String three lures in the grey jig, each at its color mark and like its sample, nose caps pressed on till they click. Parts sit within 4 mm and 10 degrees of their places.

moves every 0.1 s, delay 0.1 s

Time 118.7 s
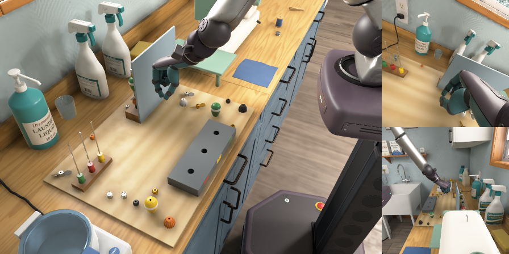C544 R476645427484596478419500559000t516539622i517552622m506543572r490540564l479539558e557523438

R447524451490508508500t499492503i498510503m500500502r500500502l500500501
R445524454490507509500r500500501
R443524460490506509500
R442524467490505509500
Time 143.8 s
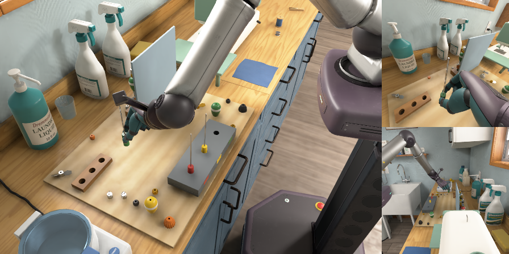C544 R463649402450586493486500599003t515534624i515561625m507544564r490542557l478541552e540539420

R569489535
R569489533
R570490532
R570492530
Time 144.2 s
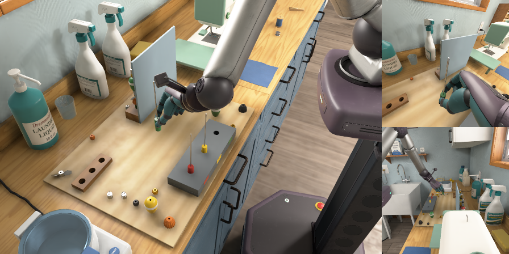C544 R484646413450586493487500599003t515534624i515561625m507544564r490542557l478541552e550528424

R572497527
R572502524
R572511519
R570519515
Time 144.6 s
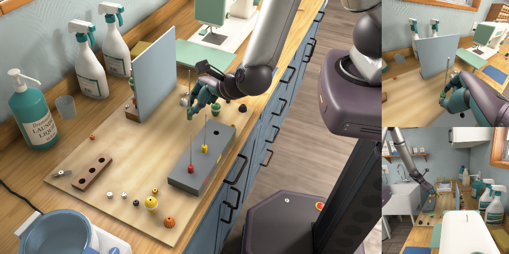C544 R505645421450586493487500599003t515534624i515561625m507544564r490542557l478541552e558522425

R563526509
R554530505
R536527502
R520522501
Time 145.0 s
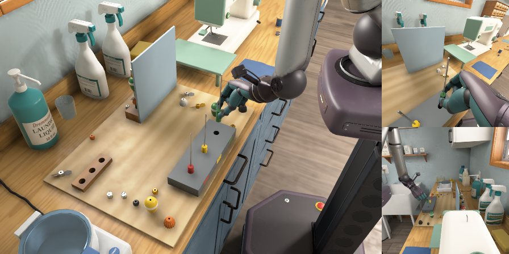C544 R525654423450586493487500599003t515534624i515561625m507544564r490542557l478541552e552527421

R509514501
hold
hold
hold
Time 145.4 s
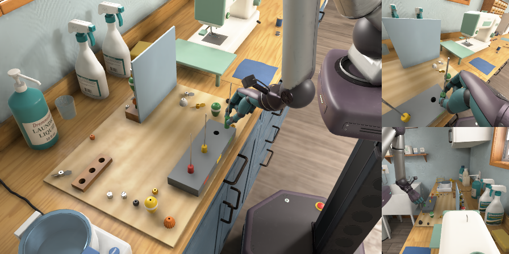C544 R527658423450587493487500599003t515534624i515561625m507544564r490542557l478541552e548530420

R501500500
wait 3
R496501500
R491502499
R486503498
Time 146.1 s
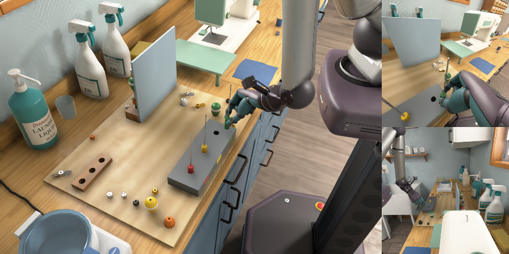C544 R525658423450587493487500599003t515534624i515561625m507544564r490542557l478541552e548531419

R484503498501500500500
R484503498
R487503498
R491504499
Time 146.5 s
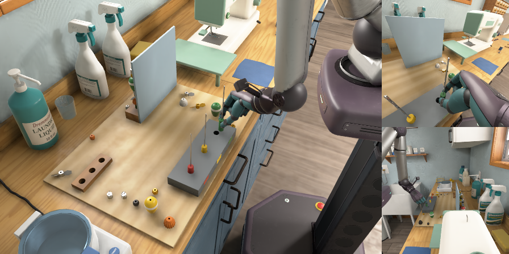C544 R520659422451587494487499599003t515534624i515561625m507544564r490542557l478541552e547532419

R496505500
R499506500500500501500
R501507500
R501509500
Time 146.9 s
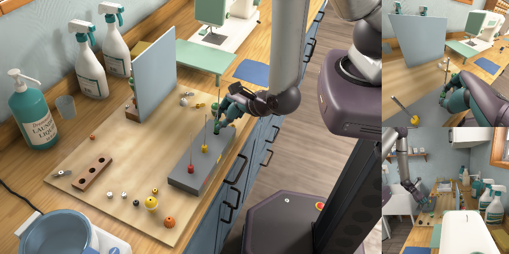C544 R519661422450587494487499599003t515534624i515561625m507544564r490542557l478541552e545534419

R502511501
R502512501
R502512501
R501509501
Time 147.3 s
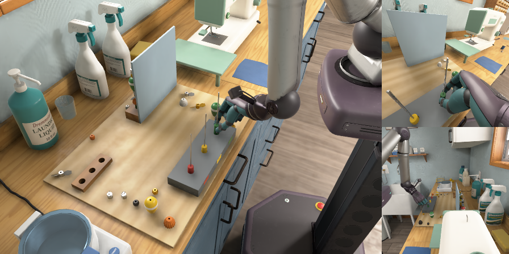C544 R519664422450586494487499599003t515534624i515561625m507544564r490542557l478541552e542538418

hold
hold
hold
hold
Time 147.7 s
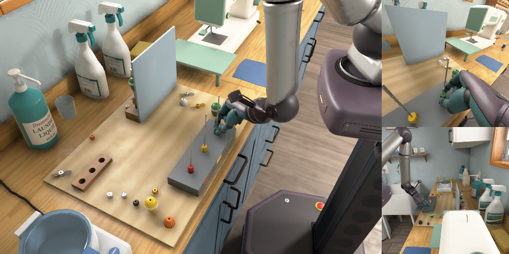C544 R519666422450586494487499599003t515534624i515561625m507544564r490542557l478541552e540539417

Rt501505499i501494499
R502498501t500502500i500498500
R505493501t500499500i500501500
R510486501500501500500t500497500i500503500
R519478503500505500500t500495500i500505500
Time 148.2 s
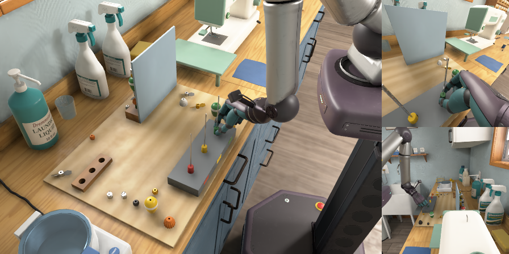C544 R519665422450586494487499599005t515533625i515562626m507544564r490542557l478541552e542538418

R527473506500509500500
R524473515500514500500t500496500i499502500m500499503r500499502l500499502
R516477526500518500500m500499505r500499504l500499504
R502482540500522500500m500500504l500499503
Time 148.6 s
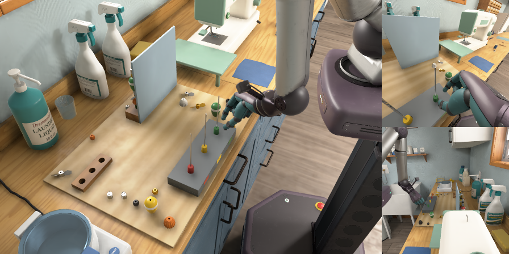C544 R526658424450586499496499600012t515528625i515566626m507543566r490541558l478541553e548530419

R491485550499525500500m499500502l501498503
R482488558499526500500m499500502r500500502l501499503
R476490561499527500500r500500502l501499503
R472494560500527500500m500500502r500500502
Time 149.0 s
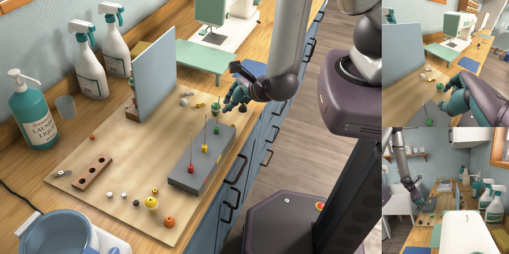C544 R523653439451586511521500598012t515527625i515566626m506543570r490541562l479539557e552526428

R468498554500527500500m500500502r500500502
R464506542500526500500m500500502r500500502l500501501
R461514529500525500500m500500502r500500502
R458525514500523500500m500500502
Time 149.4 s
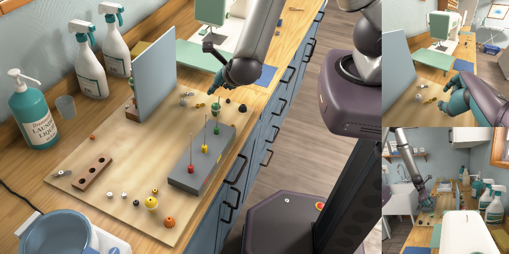C544 R513653455456587524548500588012t515527625i515566626m506543572r490541565l479539559e549530435

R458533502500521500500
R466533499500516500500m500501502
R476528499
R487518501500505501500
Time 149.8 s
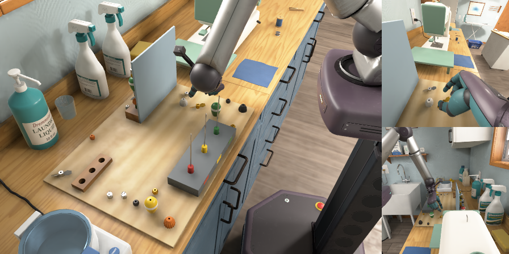C544 R501663457463587533565499576012t515527625i515566626m506543574r490541566l479539559e538542436

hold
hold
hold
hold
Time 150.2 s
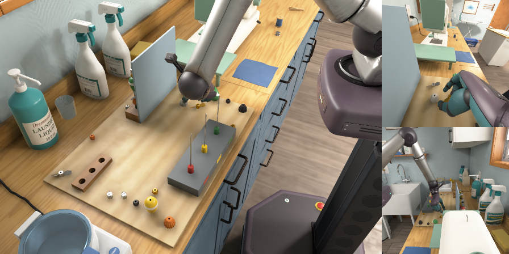C544 R499666457463587534567500574012t515527625i515566626m506543574r490541566l479539559e536545436

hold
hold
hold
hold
